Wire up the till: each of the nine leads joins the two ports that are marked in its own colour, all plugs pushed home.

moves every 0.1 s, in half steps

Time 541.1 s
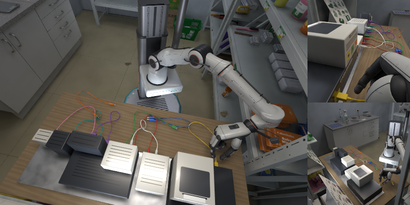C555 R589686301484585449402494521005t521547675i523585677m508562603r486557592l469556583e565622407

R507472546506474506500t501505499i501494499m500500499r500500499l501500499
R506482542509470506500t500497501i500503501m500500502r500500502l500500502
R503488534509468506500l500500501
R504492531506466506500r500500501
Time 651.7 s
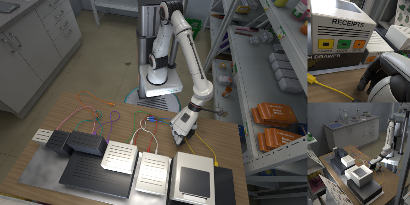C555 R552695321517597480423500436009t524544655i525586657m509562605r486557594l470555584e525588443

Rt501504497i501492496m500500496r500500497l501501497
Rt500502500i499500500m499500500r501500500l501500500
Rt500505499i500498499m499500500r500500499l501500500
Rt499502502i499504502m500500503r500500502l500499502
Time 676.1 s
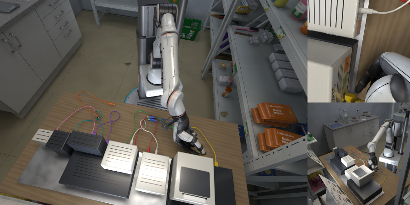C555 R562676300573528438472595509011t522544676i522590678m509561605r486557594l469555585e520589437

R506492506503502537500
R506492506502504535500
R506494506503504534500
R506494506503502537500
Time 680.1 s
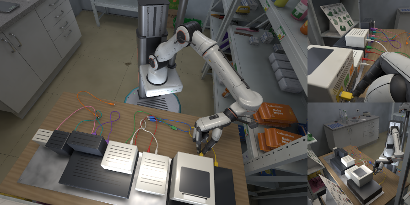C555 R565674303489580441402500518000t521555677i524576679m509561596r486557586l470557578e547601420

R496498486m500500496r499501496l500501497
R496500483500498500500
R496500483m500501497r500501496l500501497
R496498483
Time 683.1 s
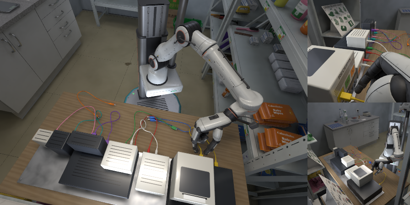C555 R564672303489581442402499517009t521545677i522588678m509562605r486557594l470555584e546601420

R504452538
R504446545
R505442547
R507444546
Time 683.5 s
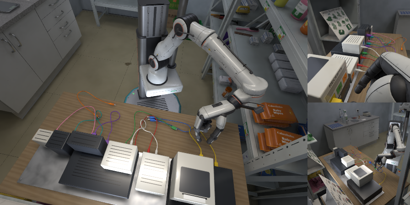C555 R566660312489581442401499517009t521545677i522588678m509562605r486557594l470555584e543597428

R504456535
R502470525
R499484513
R499494506
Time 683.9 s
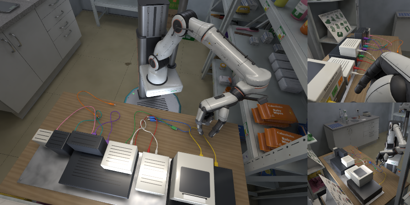C555 R567655316489581442402499517009t521545677i522588678m509562605r486557594l470555584e541594431

hold
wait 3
R496498501
hold
hold
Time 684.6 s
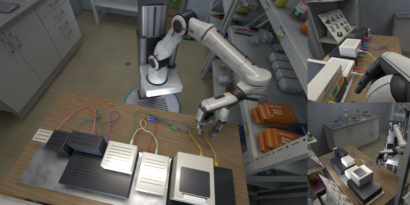C555 R567655316489581442402499518009t521545677i522588678m509562605r486557594l470555584e542595431

hold
Rt500498500i499503501
Rt500486503i498518504
Rt499465503i498537503
Rt500450500i499549498
Rt501455496i501541495
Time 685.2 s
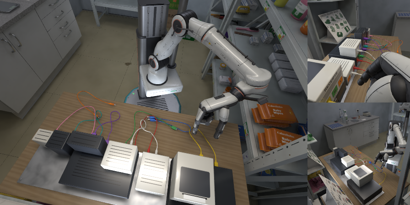C555 R567655316489581442402499518061t520511680i520626681m509562605r486557594l470555584e541595431

Rt501473495
hold
hold
hold
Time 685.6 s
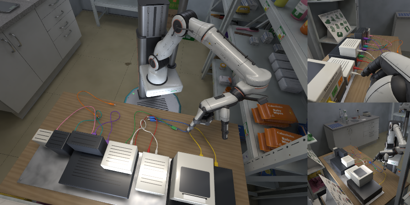C555 R567655316489581442402499518099t521485675i521647677m509562605r486557594l470555584e541595431

R494506513501506494500t500505501i500494501
R492516524502514489500t500511501i500489501
R491522530503520483500t500513501i500488501
R494522531504526481500t500513500i500492499
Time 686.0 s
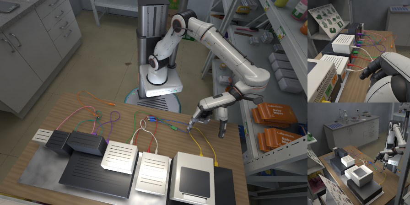C555 R566658320490582444404506526082t522495677i521635679m509562605r486557594l470555584e541594432

R491522530504530481500t500512500i500491499
R492520527504528481500t500512500i500489500
R493520526505528482500t500513500i500488500
R493518526505530482500t500512500i500488500
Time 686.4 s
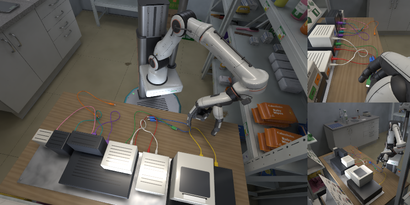C555 R565663327490585448414518547060t522511677i522622678m509562605r486557594l470555584e540595430

R494518523505530482500t500510499i500488495
R494516523506530484500t500509494i500488487
R493516522506530484500t500509487i502488479
R494516521507530486500t500508485i502490484
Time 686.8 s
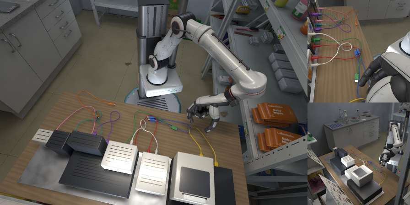C555 R564668332489588453429526566037t522525670i522604664m509562605r486557594l470555584e540595428

R494514521507530486500t500503491i502490492
R494516521508530487500t501505490i501490499
R493516522508530487500t502510493i501488500
R493516519509530489500t502511495i500495500
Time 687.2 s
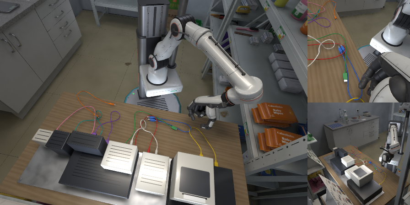C555 R563672336487591461449528581022t523533656i524591657m509562605r486557594l470555584e539596425

R493516519509530489500t502509499i501495500
R493516519511530491500t501506500
R493516519511530491500t500508500
R493518519512530492500t500499499i500498499
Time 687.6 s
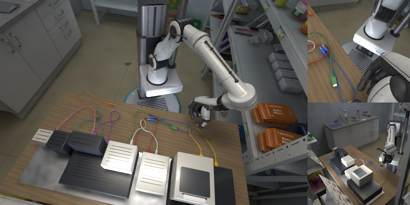C555 R562676341486594470472525593009t524543655i525586657m509562605r486557594l470555584e538598422

R493520519514530493500t500502498i500494498m500500497r500500497l501500498
R493522519514530493500t500502500i500499500m499500500r500499500l501500500
R493524519516530494500t500502500i500499500m500500501r500500501
R493528519517530496500t501506499i501497499m500500498r500501498l500501499
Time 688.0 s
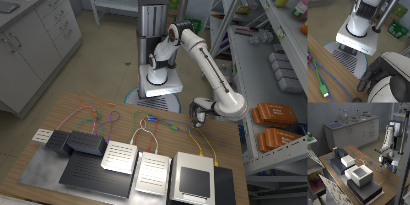C555 R561681345485598484494515599006t524546654i526584656m509561605r486557593l470555584e536600417

R494538516519526497500t500501500i500501500m500500501r500500501l500500501
R495548511518522498500t500501501r500500501
R497548507514512500500i499503501
R498540504511504502500
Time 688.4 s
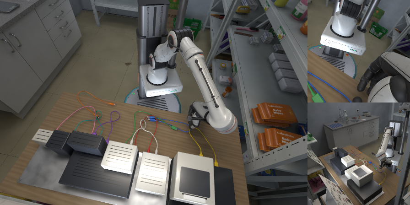C555 R560691348484599499511502599004t525548655i526585656m509561605r486557594l470555585e536604410

R498524501
hold
hold
hold
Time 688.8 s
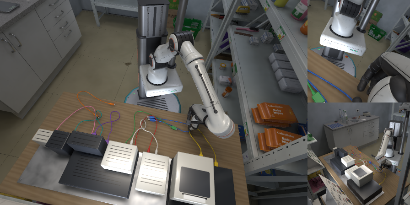C555 R560694349483599502511500599005t525548655i525585656m509561605r486557594l470555585e537606408

R487502506
R476506511
R465510516
R462516516
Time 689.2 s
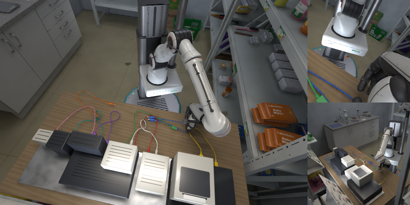C555 R556696350483599501511500599005t525548655i525585656m509561605r486557594l470555585e535604410

R470528513
R481536508
R491534504
R497524502
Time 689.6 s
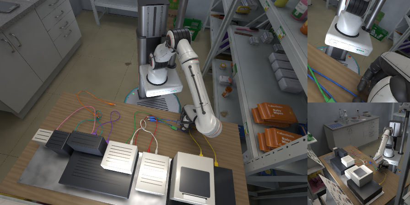C555 R551702352483599502511500599005t525548655i525585656m509561605r486557594l470555585e534604410

R499512503
hold
hold
Rt499505500i500495500
hold
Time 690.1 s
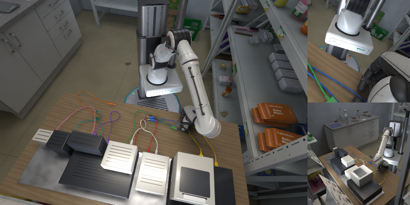C555 R551704352483599502511500599003t525549654i525584656m509561605r486557594l470555585e534604409

hold
Rt500503500i500495500
hold
Rt500502500i500496500
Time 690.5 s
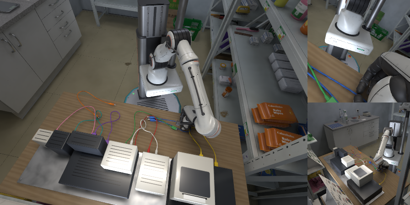C555 R551704352483599502511500599000t524554654i526579656m509561605r486557594l470555585e534604410

Rt500503500i500496500
Ri500496501
Rt500503500i500496500
Rt500504501i500495500
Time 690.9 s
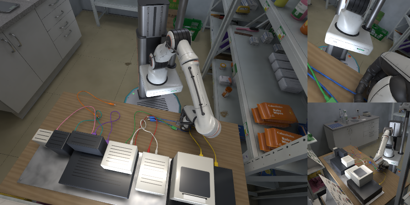C555 R551704352483599502511500599000t524556654i526576657m509561605r486557594l470555585e534604410

Rt500504500i501495499
Rt500505500
Rt501502498i501497498m500501500r500500499
Rt501505497i501494497m500501497r500500497l500501497
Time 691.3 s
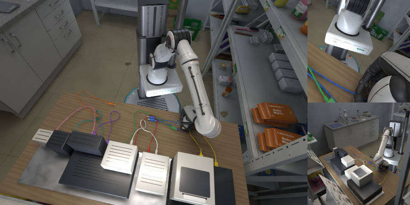C555 R551704352484599502511500599000t524557655i527576657m509562605r486557594l470555585e534604410

Rt501507496i501492495m500499495r500500496l501501496
Rm500500495r500500496
Rm500500495r500500496l501501496
Rm500500495r500500496
